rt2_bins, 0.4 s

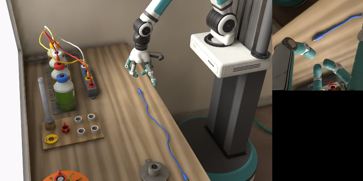R 495 36 99, 7 0 -100, 100 6 7, 23, tips 0 -20 133, 112 -36 130, 11 16 133, -12 16 132, -113 -37 129. Base. Camera 909 1335 998, -24 -77 -59, -95 30 0

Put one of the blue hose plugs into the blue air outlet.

0 125 130 93 129 141 121 217 128 128 128 128 128 128 128 128 128 128 128 128 128 128 128 128 128 128
